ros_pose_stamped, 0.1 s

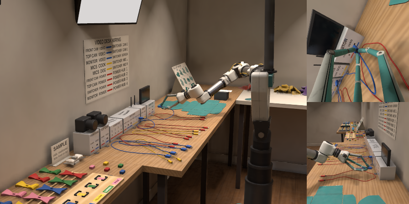R 736 -366 67, 87 -7 -49, -49 5 -87, 7, tips 0 -15 201, 6 3 200, -6 4 200. Base. Camera -153 2177 717, 35 -91 -22, -93 -36 0
pose: {position: {x: 0.7359, y: -0.3658, z: 0.0669}, orientation: {x: -0.580, y: 0.639, z: -0.369, w: 0.344}}
gripper: {position: 0.0068}
thumb: {thumb_x: 0.0000, thumb_y: -0.0154, thumb_z: 0.2008}
index: {index_x: 0.0063, index_y: 0.0030, index_z: 0.1996}
middle: {middle_x: -0.0060, middle_y: 0.0036, middle_z: 0.1996}
base: {forward: 0.0000, left: 0.0000, turn_left: 0.000}

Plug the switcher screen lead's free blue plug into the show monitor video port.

pose: {position: {x: 0.7488, y: -0.3715, z: 0.0429}, orientation: {x: -0.598, y: 0.596, z: -0.380, w: 0.378}}
gripper: {position: 0.0000}
thumb: {thumb_x: 0.0000, thumb_y: -0.0093, thumb_z: 0.1989}
index: {index_x: 0.0021, index_y: -0.0019, index_z: 0.1975}
middle: {middle_x: -0.0015, middle_y: -0.0023, middle_z: 0.1971}
base: {forward: 0.0000, left: 0.0001, turn_left: -0.001}
